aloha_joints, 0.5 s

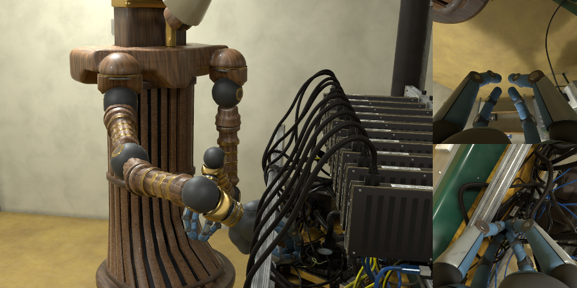R joints 28 75 -48 35 100 -82 -43, 968 -248 826, 25 78 -57, 64 31 70, 6, tips 0 -11 179, 13 -2 179, -1 14 179, -15 2 180. L joints -70 -6 23 140 8 -105 -52, 385 -107 607, 27 -42 -87, 28 89 -35, 28, tips 0 24 179, 24 0 179, 0 -24 179, -24 0 179. Torso joints 62. Camera 1798 -1111 1392, -77 58 -25, 60 80 2
[-1.217, -0.102, 0.409, 2.448, 0.138, -1.832, -0.908, 0.14, 0.000, 0.024, 0.179, 0.024, 0.000, 0.179, 0.000, -0.024, 0.179, -0.024, 0.000, 0.179, 0.488, 1.313, -0.843, 0.611, 1.739, -1.440, -0.742, 0.03, 0.000, -0.011, 0.179, 0.013, -0.002, 0.179, -0.001, 0.014, 0.179, -0.015, 0.002, 0.180, 0.062]

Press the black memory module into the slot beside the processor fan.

[-1.217, -0.101, 0.409, 2.447, 0.137, -1.833, -0.908, 0.14, 0.000, 0.024, 0.179, 0.024, 0.000, 0.179, 0.000, -0.024, 0.179, -0.024, 0.000, 0.179, 0.487, 1.314, -0.845, 0.613, 1.734, -1.437, -0.734, 0.08, 0.000, -0.019, 0.179, 0.017, 0.001, 0.179, 0.000, 0.016, 0.179, -0.016, -0.001, 0.178, 0.062]
